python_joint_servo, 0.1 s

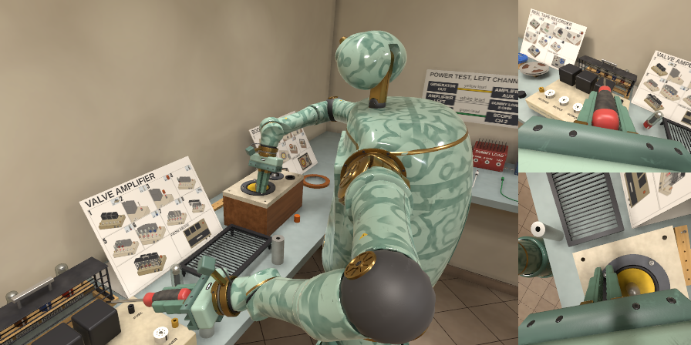R joints 79 70 -86 123 -117 79 -42, 399 -253 163, 9 29 -95, 95 -32 -1, 8. L joints 37 100 -75 139 -24 -54 -44, 418 394 229, 95 -1 -30, -1 -100 1, 29. Torso joints 358. Base. Camera 99 880 735, 24 -89 -40, -96 -26 0
right.servo_j([1.381, 1.221, -1.499, 2.143, -2.049, 1.377, -0.731])
right.gripper.move(0.008)
left.servo_j([0.648, 1.748, -1.310, 2.420, -0.423, -0.944, -0.763])
left.gripper.move(0.029)
torso.move(0.358)
base.move(0.000, 0.000, 0.000)

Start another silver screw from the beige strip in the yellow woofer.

right.servo_j([1.383, 1.220, -1.499, 2.142, -2.048, 1.379, -0.733])
right.gripper.move(0.023)
left.servo_j([0.649, 1.748, -1.310, 2.420, -0.424, -0.945, -0.762])
left.gripper.move(0.000)
